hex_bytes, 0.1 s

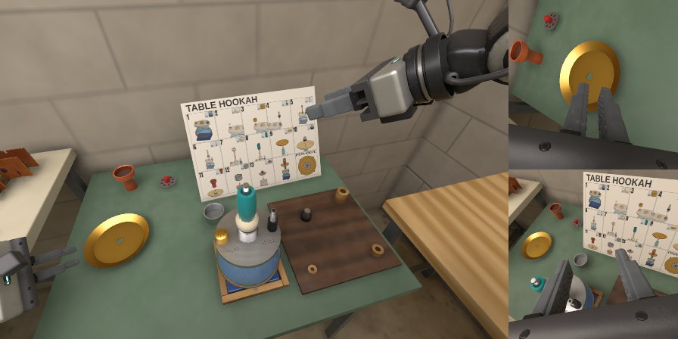R 111 171 331, -63 57 53, 65 1 76, 50. L -361 427 205, 22 69 69, 30 62 -72, 13. Base. Head 0 43. Camera 559, 0 68 73, 100 0 0

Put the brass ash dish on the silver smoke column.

7868F579F7F180080D8C779889B8848467978EDE28800800800800800
